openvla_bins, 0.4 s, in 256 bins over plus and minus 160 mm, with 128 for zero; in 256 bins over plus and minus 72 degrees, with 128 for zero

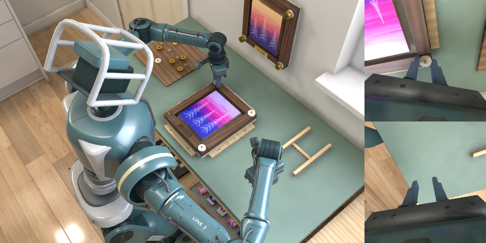R 252 202 1243, 7 58 81, 86 -45 25, 33. L 143 -165 1606, 7 60 80, -21 -77 60, 27. Base. Camera 1261, -7 -59 -81

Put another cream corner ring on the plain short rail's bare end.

128 128 128 128 128 128 77 128 128 129 128 127 128 91 128 128 128
